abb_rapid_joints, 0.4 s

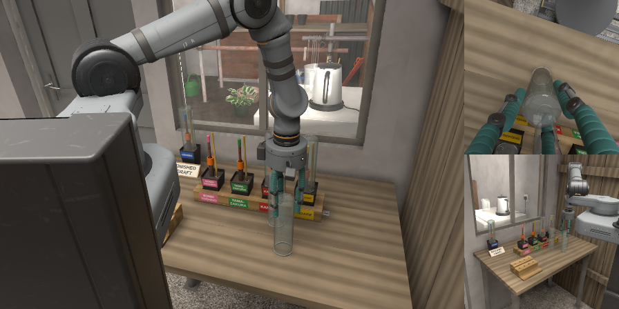R joints -10 74 65 100 -5 17 -112, 378 -302 161, 0 0 -100, -70 72 0, 53. Torso joints 983. Base. Camera -339 -234 723, 87 8 -48, 6 -100 -5
MoveAbsJ [-10.3,73.9,64.6,100.4,-5.0,17.5,-111.7], vmax, fine, tool0;
g_MoveTo 53.5;
Set_torso [983.4];
Set_base [0.0,0.0,0.0];

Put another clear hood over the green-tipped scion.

MoveAbsJ [-10.0,73.4,52.3,106.0,-6.8,25.3,-113.8], vmax, fine, tool0;
g_MoveTo 51.2;
Set_base [0.0,0.2,0.0];
